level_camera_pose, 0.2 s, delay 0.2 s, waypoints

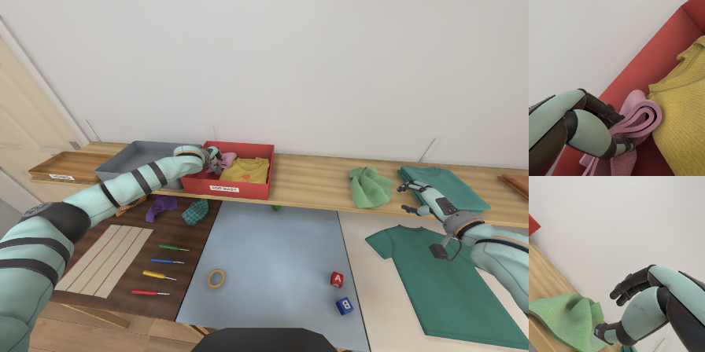R 394 371 336, -11 71 70, -11 -71 70, 36, tips 13 15 104, 18 64 105, 4 64 105. L -187 423 576, 6 92 39, -13 40 -91, 5, tips 13 -26 105, 21 -44 105, 4 -45 106. Base. Head 0 40. Camera 793, 0 65 76, 100 0 0
R598593334489571570489429570036t500500500i500500500m500500500 L453606394506592539487540409005t500500500i500500500m500500500 B500500500 E500500

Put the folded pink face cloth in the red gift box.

R599593334489571570489429570036 L453607393505593537487538408000t502478492i496512495m501507497
